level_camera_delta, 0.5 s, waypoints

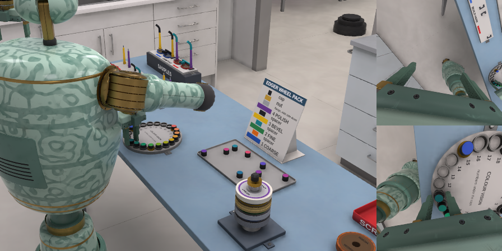R -211 880 1521, 0 100 0, 71 0 71, 32. L -679 575 1783, 0 100 0, 98 0 -20, 110. Base. Camera 911, 0 47 88, 100 0 0

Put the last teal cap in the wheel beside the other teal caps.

R502478500500500500500 L500500500 B500500500
